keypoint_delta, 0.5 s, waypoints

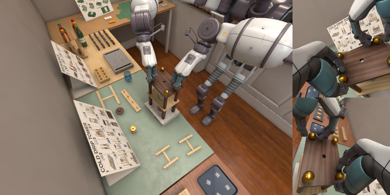R 1 532 522, -1 100 0, 12 0 -99, 29, tips 21 33 153, 34 82 155, 9 83 154. L 150 530 462, -1 100 1, 68 0 73, 30, tips 21 -33 153, 34 -83 154, 9 -83 154. Base. Camera 861, -3 82 58, 100 4 0

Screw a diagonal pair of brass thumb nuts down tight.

R499502498498501472503501529t502524494i499485497m500487497 L499502500477500480527500517t503472492i499514497m499514496 B500500500
